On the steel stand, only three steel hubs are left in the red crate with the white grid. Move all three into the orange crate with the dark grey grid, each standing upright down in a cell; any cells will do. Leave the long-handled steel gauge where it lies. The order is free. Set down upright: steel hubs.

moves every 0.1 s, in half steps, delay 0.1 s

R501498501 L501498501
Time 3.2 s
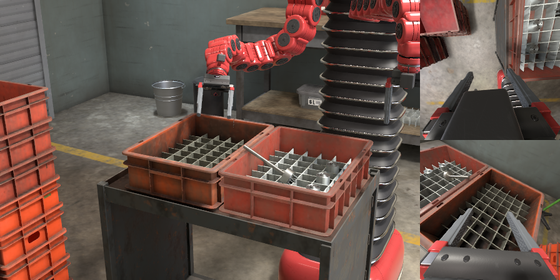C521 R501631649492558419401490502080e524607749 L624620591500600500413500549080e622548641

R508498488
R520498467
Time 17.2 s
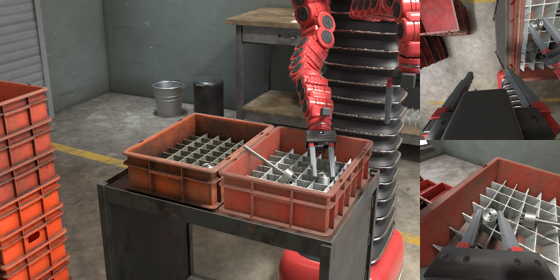C521 R573655587494553415400500507035e576613695 L624620591500600500413500549080e622548641

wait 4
R500486503
R500472503 L500498503
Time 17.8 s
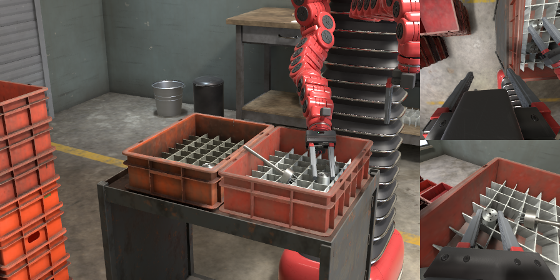C521 R573655587494553416400500507035e576613695 L624620591500600500413500549080e622548641

R501452501
R501440501
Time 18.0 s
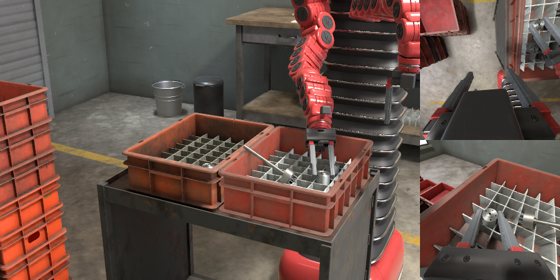C521 R573652587494554416400500507035e575612695 L624620591500600500413500549080e622548641

R499428501
R499422501
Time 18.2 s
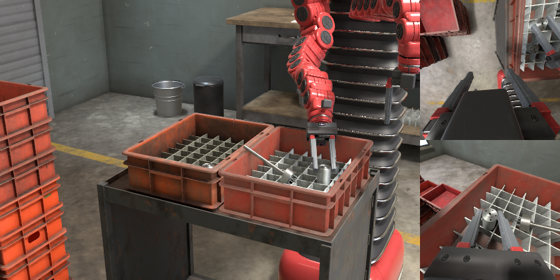C521 R573645587493554416400500508035e574609695 L624620591500600500413500549080e622548641

R500408500e478468491 Le501500493
R494398503e474470490 Le501500493
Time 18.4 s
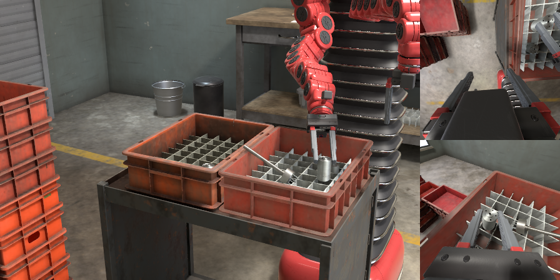C521 R573640587493554416400500508035e572606695 L624620591500600500413500549080e622548641

R474396514497502500500e460470496 Le501500493
R450404527499506499500e448468509 Le503500494
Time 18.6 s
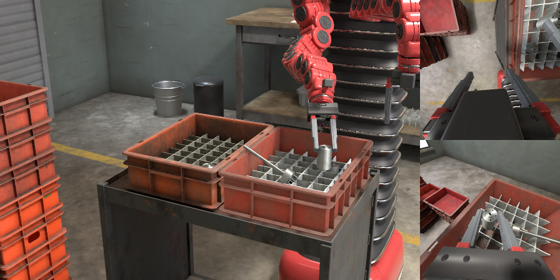C521 R571629589492554416400500509035e569603695 L624620591500600500413500549080e622548640

R424428541499508499500
R406448552497510500500
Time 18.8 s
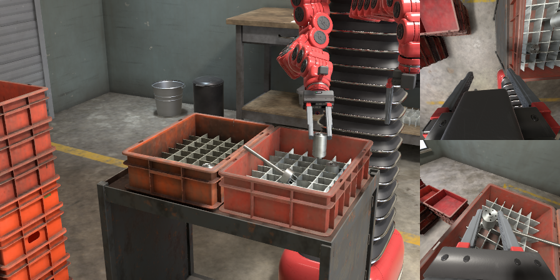C521 R567624591491554416401500511035e563600697 L624621591500600500413500549080e622548641

R392468558497512500500
R389482561497512500500
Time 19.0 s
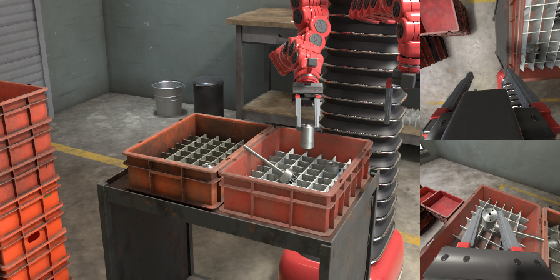C521 R557621596488553416401500514035e556598701 L624620591500600500413500549080e622548641

R388490562499514499500
R391492562499514499500
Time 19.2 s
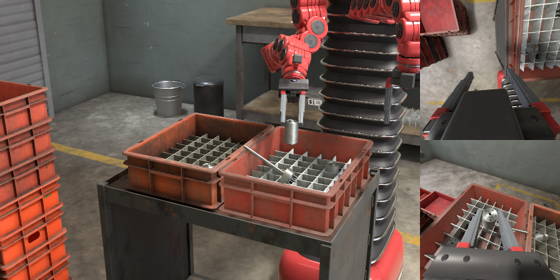C521 R547621602485553417402500518035e550597707 L624620591500600500413500549080e622548641

R388492562499516499500
R388496562499514501500
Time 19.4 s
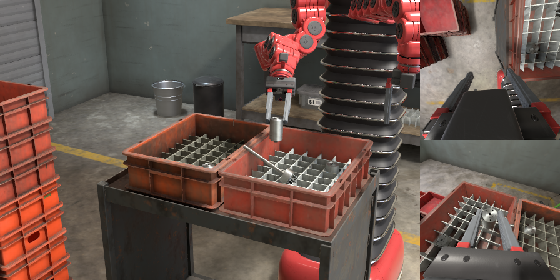C521 R538621607481553418403501523035e544597712 L624620591500600500413500549080e622548641

R388500562499514501500
R389506564499514501500e468550541 Le497500494
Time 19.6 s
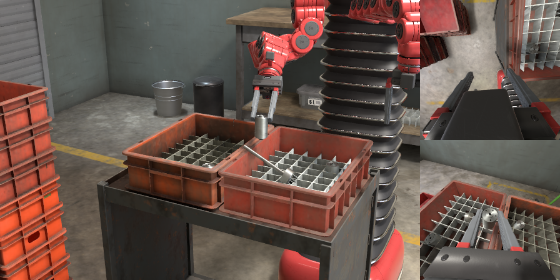C521 R528621612477553418404500527035e539597717 L624620591500600500413500549080e622548641

R393522562499514499500e472554539
R400534558497514500500
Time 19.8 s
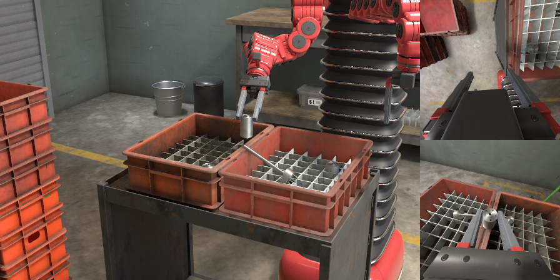C521 R519623617474553419405500531035e537601720 L624620591500600500413500549080e622548641

R416560550499512501500
R441572538499510501500
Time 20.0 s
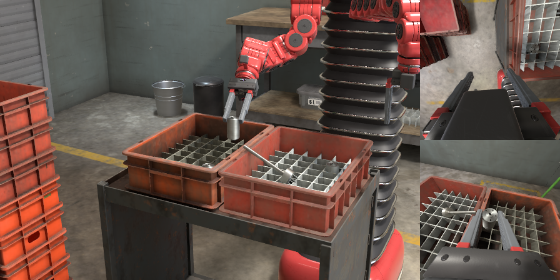C521 R510628622471553420406501534035e535605725 L624620591500600500413500549080e622548641

R467572524
R482560513
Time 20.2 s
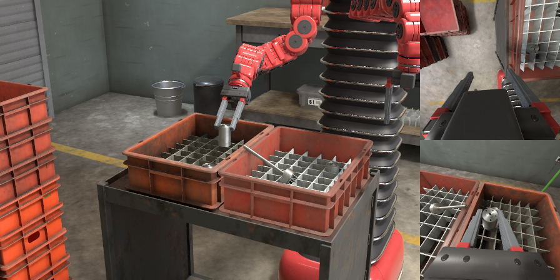C521 R506635624469553421407501536035e535609727 L624620591500600500413500549080e622548641

R497534506500502500500
hold
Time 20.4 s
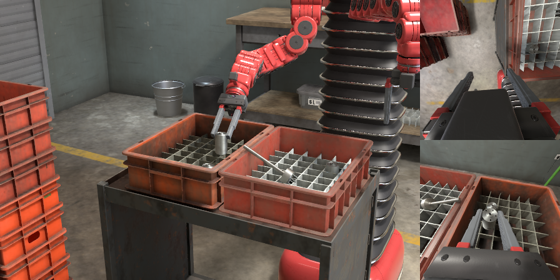C521 R505640625469553421407501537035e536611728 L624620591500600500413500549080e622548641

hold
hold
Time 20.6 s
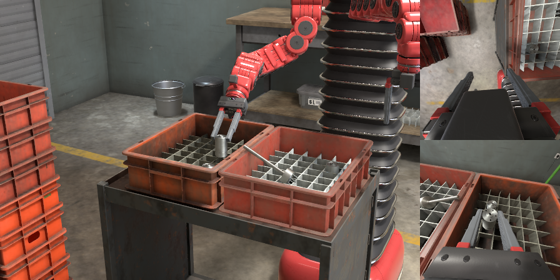C521 R505640625469553421407501537035e536611728 L624620591500600500413500549080e622548641

hold
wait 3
R504496501
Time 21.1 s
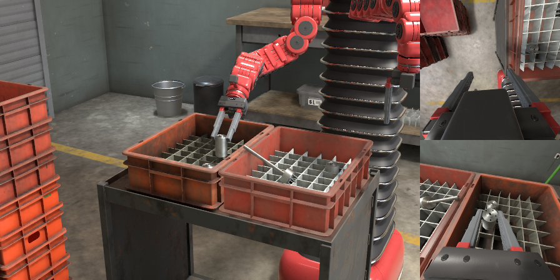C521 R505640625469553421407501537035e536611728 L624620591500600500413500549080e622548641

hold
hold
hold
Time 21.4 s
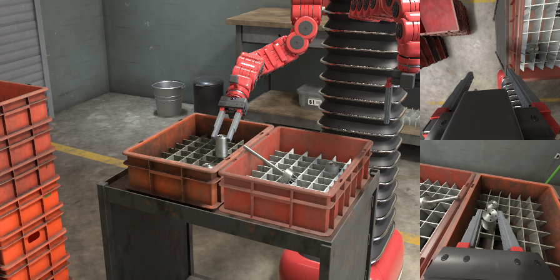C521 R505641625469553421407501537035e536611728 L624620591500600500413500549080e622548641

R503502503503500500500
R504510504506500500500
R504518504
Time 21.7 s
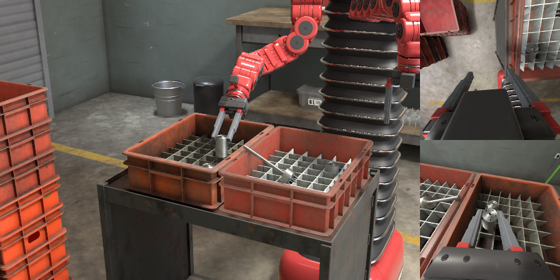C521 R505641625469554422407500537035e536611727 L624620591500600500413500549080e622548641

R502524504
R502532504
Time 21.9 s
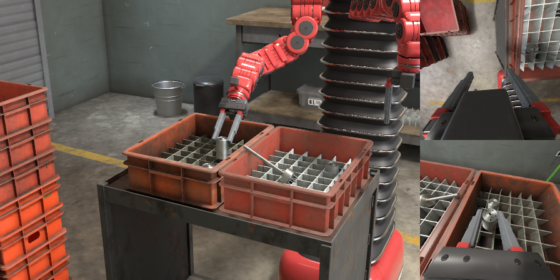C521 R506643625469555423407500537035e537612727 L624620591500600500413500549080e622548641

R503538503
R506542503
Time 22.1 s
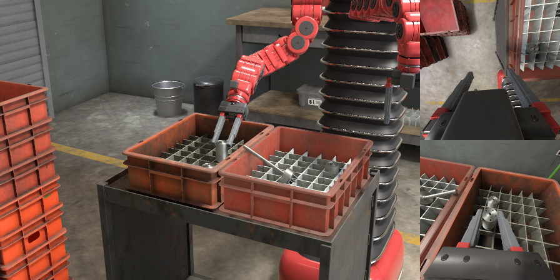C521 R505647625469555423407500537035e537614727 L624620591500600500413500549080e622548641

R503540503
R501532501
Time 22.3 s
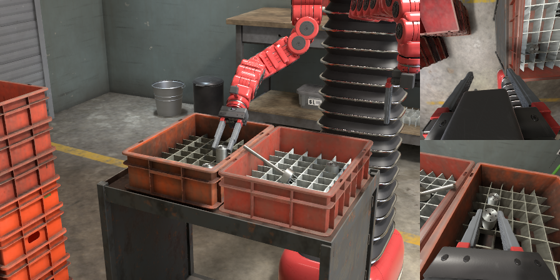C521 R506651625469555423407500537035e538616727 L624620591500600500413500549080e622548641

R501520501
R503508500
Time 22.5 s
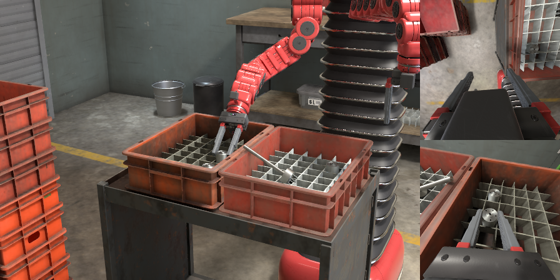C521 R505655625469555423407500537035e539618727 L624620591500600500413500549080e622548641

hold
hold
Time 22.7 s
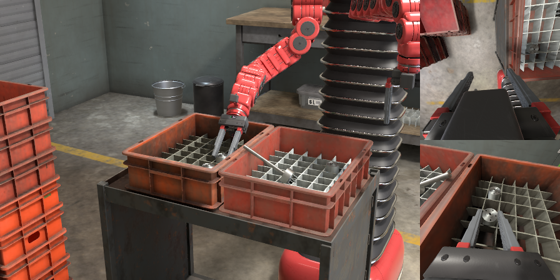C521 R505655625469555423407499537035e539618727 L624620591500600500413500549080e622548641

hold
R501500501500500500519
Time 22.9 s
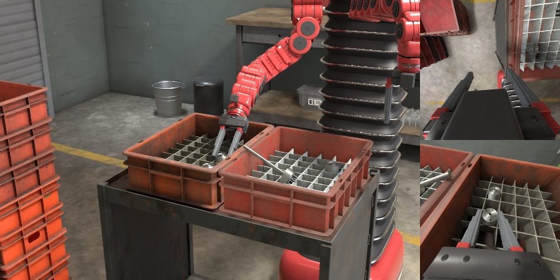C521 R505655625469555423407499537035e539618726 L624620591500600500413500549080e622548641

hold
hold
hold
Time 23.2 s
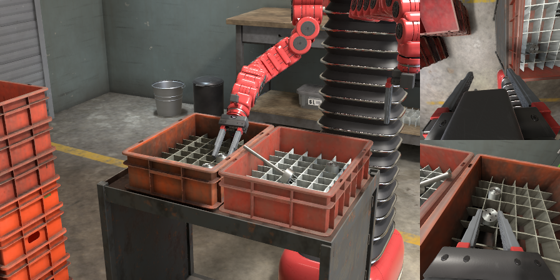C521 R506655625469555423407499537043e539618726 L624620591500600500413500549080e622548641

hold
R501496501
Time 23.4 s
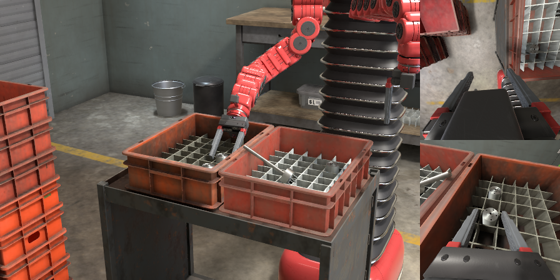C521 R506656625469555423407499537054e539618726 L624620591500600500413500549080e622548641

R501492501
R501478501
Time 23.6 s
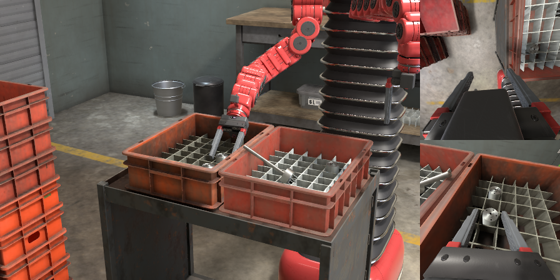C521 R506655625469555423407499537054e539618726 L624620591500600500413500549080e622548641

R501460501
R501436501
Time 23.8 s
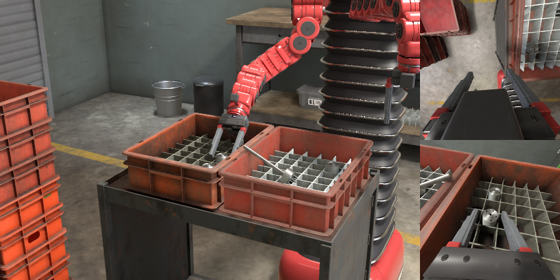C521 R505653625468555423407499537054e539616727 L624620591500600500413500549080e622548641

R506418500
R527408492504496498500e488458483
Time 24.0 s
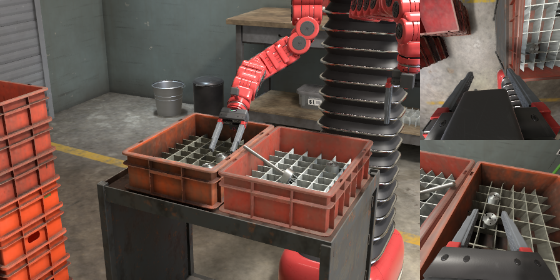C521 R506646625468555423407499537054e537613727 L624620591500600500413500549080e622548641

R556412484508492497500
R590432474511488497500
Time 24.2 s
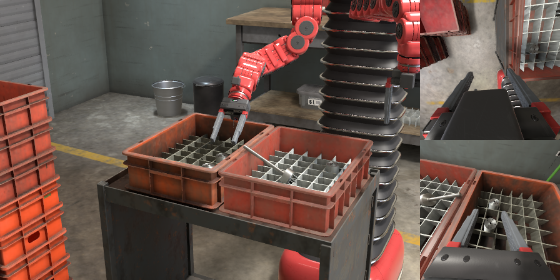C521 R509638624470557423407499536054e537609725 L624620591500600500413500549080e622548641

R611456469514484497500
R625478465517482497500
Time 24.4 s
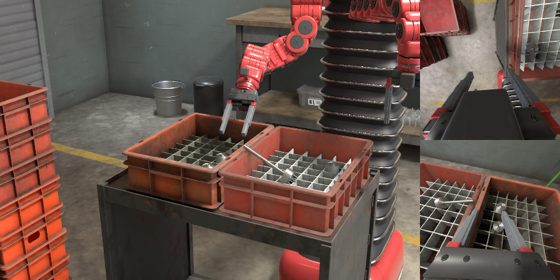C521 R519634621474560424405499532054e538606721 L624620591500600500413500549080e622548641

R632490467520480496500
R635500466521480495500
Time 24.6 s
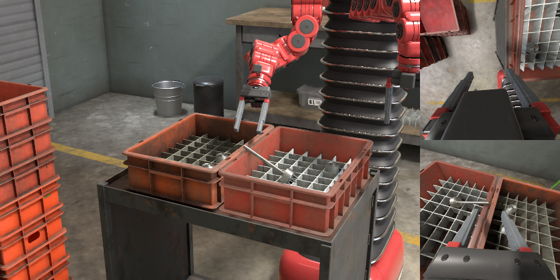C521 R530633618478564426404498526054e542604716 L624620591500600500413500549080e622548641

R633502468521480495500
R632502469521480495500
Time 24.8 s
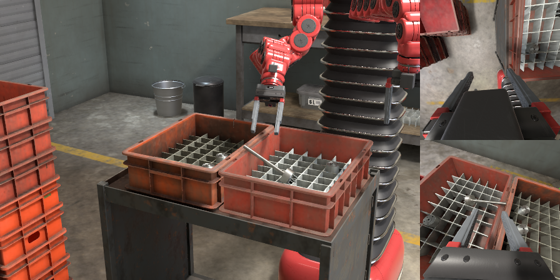C521 R542633615484569429402498520054e547603710 L624620591500600500413500549080e622548641

R632500472518480495500e569490428
R631502474518482495500
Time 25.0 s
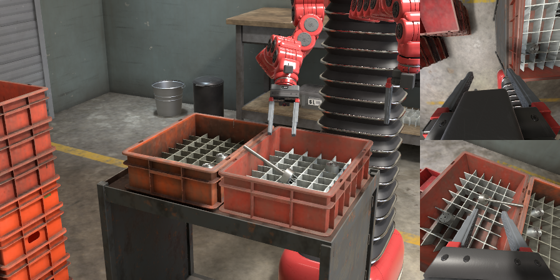C521 R556634611490574433401498513054e552602704 L624620591500600500413500549080e622548641

R631504474517482497500
R626508475515486498500e578476442
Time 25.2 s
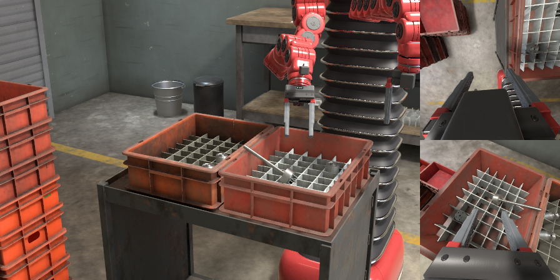C521 R565634609494577436400499508054e559601698 L624620591500600500413500549080e622548641

R615518479513488498500
R586530487510492498500
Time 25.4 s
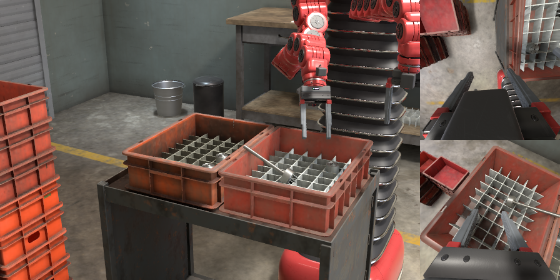C521 R576636607497580439400499504054e566599694 L624620591500600500413500549080e622548641

R556534492
R527528498
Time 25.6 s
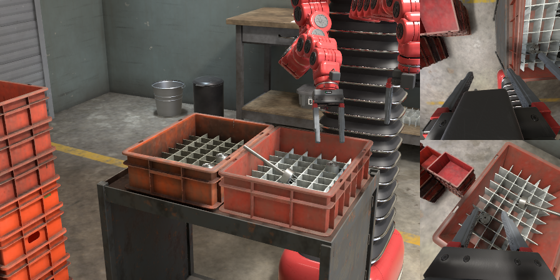C521 R582639606498581441400500502054e571600692 L624620591500600500413500549080e622548641

hold
hold
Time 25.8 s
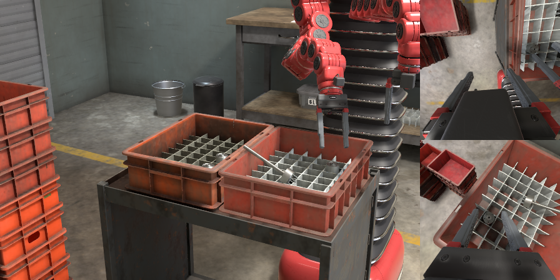C521 R583641606498581441400500502054e572601692 L624620591500600500413500549080e622548641

hold
hold
hold
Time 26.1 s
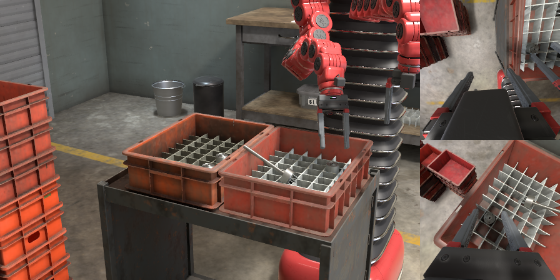C521 R583641606498581441400500502054e572601692 L624620591500600500413500549080e622548641

hold
R497498503
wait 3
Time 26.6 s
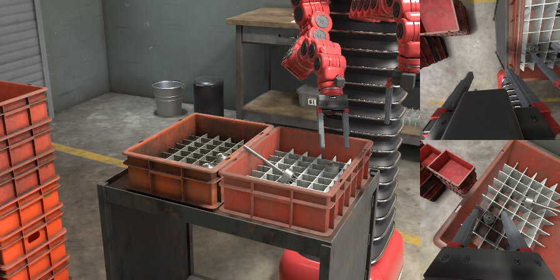C521 R583641606498581441400500502054e572601692 L624620591500600500413500549080e622548641

R499516501
R499536501
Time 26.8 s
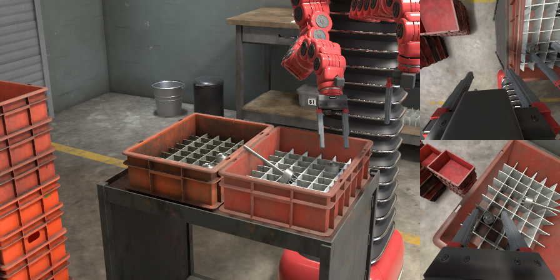C521 R583641606498581441400500502054e572601692 L624620591500600500413500549080e622548641

R499558501
R499566504
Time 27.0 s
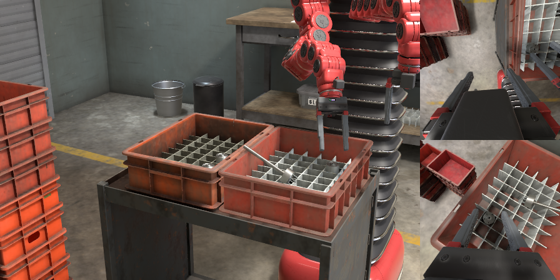C521 R583646605499581441400500502054e572603693 L624620591500600500413500549080e622548641

R499560504500500500500e506520508
R500546503e505510507 Le497500497
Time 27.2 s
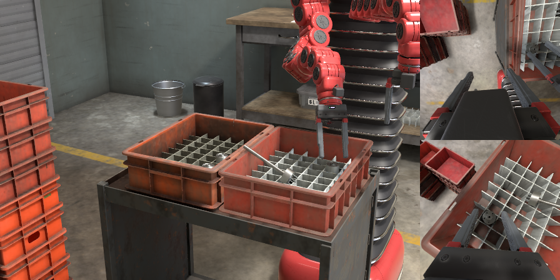C521 R583651605499581441400500502054e573606694 L624620591500600500413500549080e622548641

R500522503
R499508504
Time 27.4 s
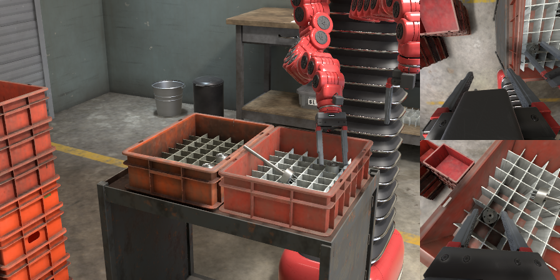C521 R583655605499581441400500502054e573606694 L624620591500600500413500549080e622548641

hold
R499498501500500500466
